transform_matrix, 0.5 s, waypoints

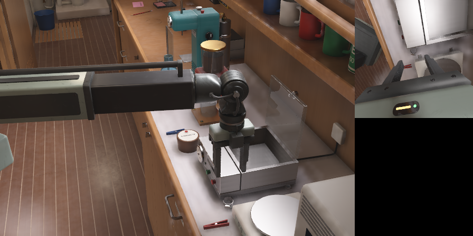R 461 -617 1014, 0 0 -100, 71 -70 0, 63. Camera -412 -986 1750, 73 45 -52, 51 -86 -3
matrix: 0.703 0.711 0.002 0.461 0.711 -0.703 -0.004 -0.617 -0.001 0.004 -1.000 1.014; gripper: 0.063

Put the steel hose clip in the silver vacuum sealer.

matrix: 0.703 0.711 0.002 0.461 0.711 -0.703 -0.004 -0.617 -0.001 0.004 -1.000 0.893
